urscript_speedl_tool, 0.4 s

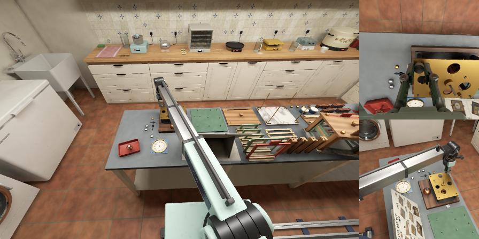R -155 782 890, 0 100 0, 99 0 11, 23. Base. Head -2 48. Camera 900, 0 74 67, 100 0 0

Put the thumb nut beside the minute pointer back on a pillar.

speedl(in_tool([0.000, 0.001, 0.010, 0.00, 0.00, 0.00]), a=5)
rq_move(255)
set_base([0.000, 0.000, 0.000])
set_head([0.00, 0.00])
